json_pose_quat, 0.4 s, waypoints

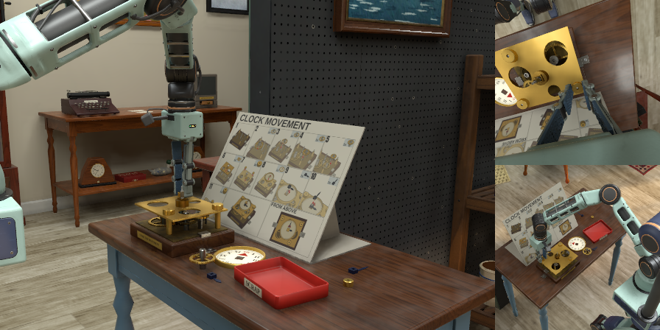R 524 258 101, 0 1 -100, -6 100 1, 24. Base. Camera -32 -847 395, 55 81 -19, 83 -56 1
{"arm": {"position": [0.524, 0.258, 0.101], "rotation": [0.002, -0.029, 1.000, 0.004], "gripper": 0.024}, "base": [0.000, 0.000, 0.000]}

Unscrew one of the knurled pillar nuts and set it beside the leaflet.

{"arm": {"position": [0.525, 0.257, 0.102], "rotation": [0.002, -0.030, 1.000, 0.004], "gripper": 0.034}}
